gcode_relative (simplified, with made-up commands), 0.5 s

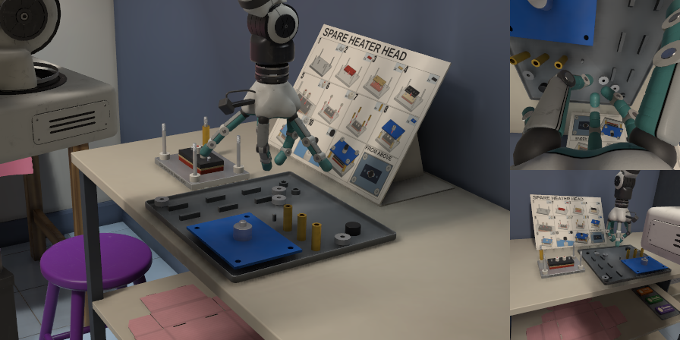R 509 -66 112, 0 1 -100, 86 51 1, 21, tips 0 -19 146, 113 -36 129, 11 15 146, -11 15 147, -113 -37 129. Base. Camera -484 -1125 645, 63 69 -36, 74 -67 1

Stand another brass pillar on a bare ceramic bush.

G91 G1 X-20.8 Y-65.6 Z-22.2 A0.0 B0.0 C0.0 S21.6
